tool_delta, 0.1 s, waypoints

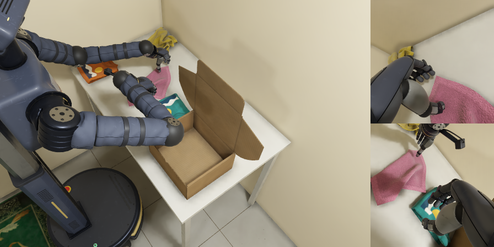R -193 1010 886, 0 100 0, 56 0 83, 32, tips 15 23 125, 21 70 125, 4 70 125, -12 71 122, -28 73 109. L -119 1108 1183, 1 100 2, -50 2 -87, 60, tips 15 -9 124, 21 -84 126, 4 -83 125, -13 -83 121, -28 -85 110. Base. Camera 1933, 0 81 59, 100 0 0

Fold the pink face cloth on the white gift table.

R500500500500500500501t500500500i500500500m500500500r500499499l501499500 L504500499501500495499t500500500i500500499m500499500r500500501l500500500 B500500501
